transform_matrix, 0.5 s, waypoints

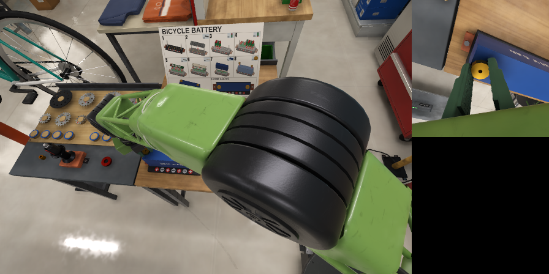R 1011 238 91, 0 0 -100, -23 -97 0, 24. Camera 595 225 727, 41 -25 -88, -69 -71 -12
matrix: 0.973 -0.231 -0.004 1.011 -0.231 -0.973 -0.003 0.238 -0.003 0.004 -1.000 0.091; gripper: 0.024

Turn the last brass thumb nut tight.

matrix: 0.512 -0.859 -0.004 1.011 -0.859 -0.512 0.000 0.238 -0.003 0.004 -1.000 0.091; gripper: 0.015
